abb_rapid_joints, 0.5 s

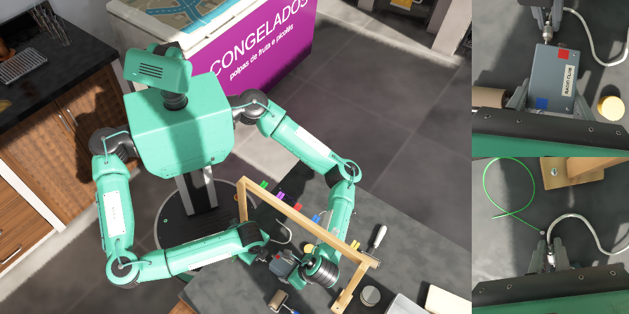R joints 77 7 -90 96 -99 83 -123, 474 118 820, -8 13 -99, -51 85 15, 13. L joints 61 37 -62 86 -84 105 -102, 564 195 826, -43 -26 -86, -52 86 0, 60. Torso joints 561. Base. Camera 939 -44 2047, -58 15 -80, 32 94 -6
T_ROB_R: MoveAbsJ [76.9,7.2,-89.5,96.1,-98.7,82.6,-122.6], vmax, fine, tool0;
T_ROB_R: g_MoveTo 12.8;
T_ROB_L: MoveAbsJ [60.9,37.3,-61.8,86.1,-83.8,104.8,-101.6], vmax, fine, tool0;
T_ROB_L: g_MoveTo 59.8;
Set_torso [561.1];
Set_base [0.0,0.0,0.0];

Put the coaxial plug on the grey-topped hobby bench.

T_ROB_R: MoveAbsJ [77.5,5.8,-91.4,95.0,-100.3,83.9,-121.8], vmax, fine, tool0;
T_ROB_R: g_MoveTo 0.0;
T_ROB_L: MoveAbsJ [60.9,37.4,-61.8,86.3,-84.2,104.4,-101.6], vmax, fine, tool0;
T_ROB_L: g_MoveTo 49.8;
Set_base [0.0,-0.1,0.0];
